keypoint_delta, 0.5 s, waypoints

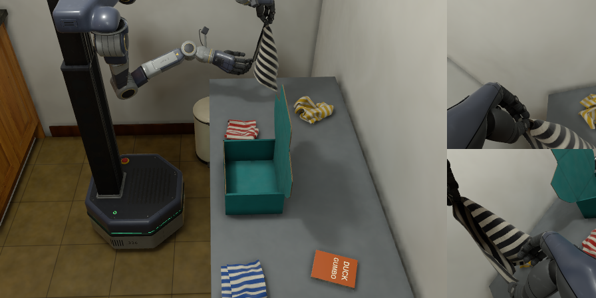R 89 1027 1623, 85 24 47, 49 0 -87, 43, tips 15 18 124, 21 76 125, 4 76 125, -13 77 122, -28 79 109. L 165 850 1603, 22 97 13, -82 26 -50, 0, tips 15 -41 123, 21 -55 126, 4 -54 125, -12 -48 122, -28 -51 110. Base. Camera 2044, 0 69 72, 100 0 0

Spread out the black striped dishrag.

R513504508502500496498500503t500503500i500498500m500500500r500499500l500498500 L499500500502500499502500499t501489496i499509497m500503499r500499500l500499500 B500500500
